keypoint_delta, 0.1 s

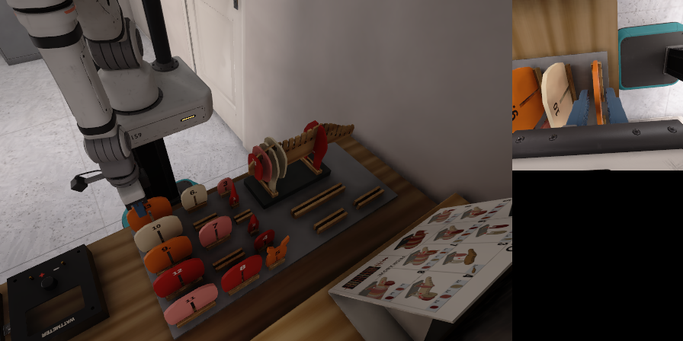R -282 617 418, 0 100 0, -54 0 84, 24. Base. Camera 1495, 2 74 67, 100 -3 0

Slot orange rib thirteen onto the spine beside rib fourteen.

R500500500487500520513500480 B500500500
